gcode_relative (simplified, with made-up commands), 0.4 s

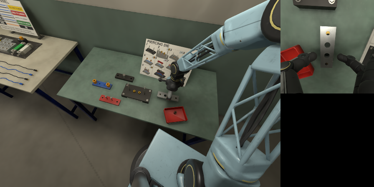R 494 289 76, 0 1 -100, 97 26 0, 57, tips 0 -41 165, 30 124 157, 0 39 167, -30 124 157. Camera -2 239 821, 43 27 -86, 53 -85 0

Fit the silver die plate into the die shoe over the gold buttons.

G91 G1 X0.5 Y-1.3 Z-1.6 A0.0 B0.0 C0.0 S56.8
